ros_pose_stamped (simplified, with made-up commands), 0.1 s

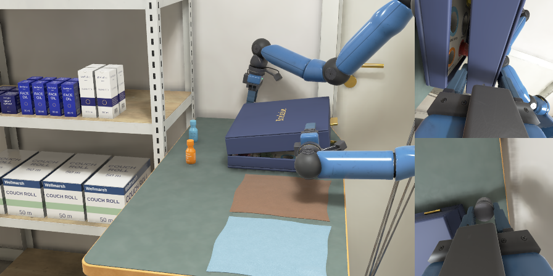R 609 -461 90, 18 -1 -98, -3 -100 0, 42. L 353 -12 116, 0 -100 -1, 12 -1 99, 68. Base. Camera 310 1544 661, 22 -92 -33, -97 -23 -2
right_pose: {position: {x: 0.6090, y: -0.4613, z: 0.0899}, orientation: {x: 0.996, y: -0.016, z: 0.089, w: 0.001}}
right_gripper: {position: 0.0425}
left_pose: {position: {x: 0.3528, y: -0.0123, z: 0.1162}, orientation: {x: 0.709, y: 0.045, z: -0.042, w: 0.703}}
left_gripper: {position: 0.0679}
base: {forward: 0.0000, left: 0.0000, turn_left: 0.000}

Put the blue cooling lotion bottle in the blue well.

right_pose: {position: {x: 0.5823, y: -0.4638, z: 0.0856}, orientation: {x: 0.996, y: -0.016, z: 0.087, w: 0.001}}
right_gripper: {position: 0.0399}
left_pose: {position: {x: 0.3531, y: -0.0133, z: 0.1168}, orientation: {x: 0.708, y: 0.044, z: -0.042, w: 0.704}}
left_gripper: {position: 0.0677}
base: {forward: -0.0001, left: -0.0001, turn_left: 0.000}
